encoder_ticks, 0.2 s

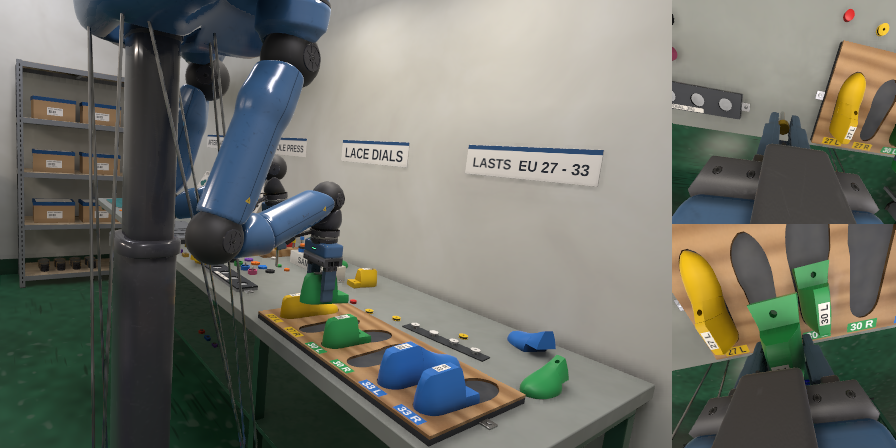R joints -18 -31 139 0 -108 20, 229 -168 119, 0 0 -100, -4 -100 0, 51. L joints -28 -23 143 -4 -112 26, 282 128 169, 16 0 -99, 0 -100 0, 16. Torso joints 796. Base. Camera -360 -992 436, 59 79 -15, 80 -59 9
1848,1690,3630,2049,823,2278,51,1734,1791,3674,1999,773,2343,16,796,0,0,2048

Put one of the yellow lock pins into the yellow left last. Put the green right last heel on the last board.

1848,1691,3632,2049,821,2276,41,1708,1790,3670,1999,776,2370,0,797,0,0,2048
